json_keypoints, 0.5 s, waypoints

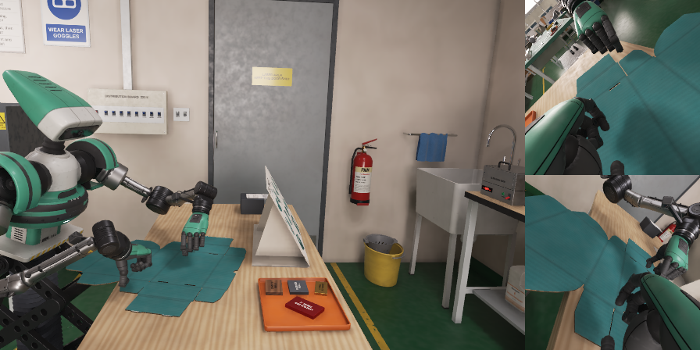R 443 -175 37, 0 18 -98, 2 98 18, 27, tips 16 18 106, 16 76 108, 6 44 74, -10 40 66, -22 39 60. L 533 31 33, -1 -5 -100, -1 100 -5, 27, tips 16 -18 106, 16 -76 107, 6 -44 75, -10 -40 66, -22 -39 59. Base. Camera 965 -1101 546, -17 97 -20, 98 18 3
{"right": {"points": [442.9, -196.4, 155.3, 442.7, -197.8, 33.1, 443.6, -151.5, 41.6], "thumb": [16.1, 17.8, 106.2], "index": [16.3, 76.0, 107.9], "middle": [6.2, 43.8, 74.0], "ring": [-10.1, 40.0, 66.1], "little": [-21.6, 39.0, 59.5]}, "left": {"points": [534.9, 37.2, 153.2, 533.1, 54.6, 32.2, 533.8, 7.6, 34.5], "thumb": [16.2, -17.8, 106.3], "index": [16.2, -76.0, 107.5], "middle": [5.9, -43.8, 74.6], "ring": [-10.2, -40.4, 66.3], "little": [-21.7, -39.4, 59.5]}, "base": [0.0, 0.0, 0.000]}

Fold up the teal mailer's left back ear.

{"right": {"points": [443.0, -196.2, 135.8, 442.9, -198.0, 13.5, 443.8, -151.5, 22.0], "thumb": [16.0, 17.6, 106.2], "index": [16.3, 76.2, 108.0], "middle": [6.2, 43.8, 74.1], "ring": [-10.2, 40.0, 66.3], "little": [-21.1, 39.2, 60.2]}, "left": {"points": [535.1, 37.0, 132.8, 533.5, 54.7, 11.8, 534.0, 7.5, 14.1], "thumb": [16.1, -17.7, 106.3], "index": [16.0, -76.2, 107.5], "middle": [6.0, -43.8, 74.7], "ring": [-10.2, -40.5, 66.5], "little": [-21.4, -39.4, 59.5]}, "base": [0.2, -0.2, 0.000]}
